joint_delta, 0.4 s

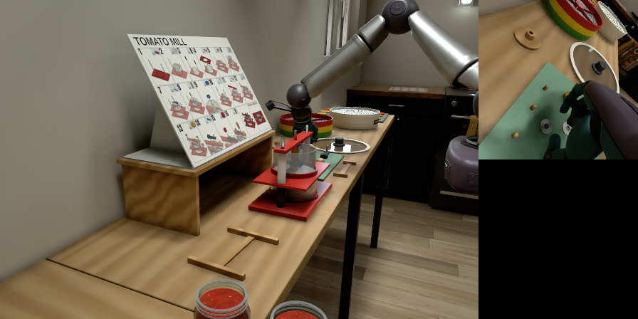R joints 22 53 28 85 -71 64 125, 602 -140 38, 0 0 -100, 9 -100 0, 20, tips 16 22 106, 17 71 107, 6 44 74, -10 40 66, -21 40 59. Torso joints 708. Base. Camera 195 1102 395, 44 -85 -29, -89 -46 0

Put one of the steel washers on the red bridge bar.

R499506498494501500500499t500500500i500500501m499500500r500500500l500500500 B500500500
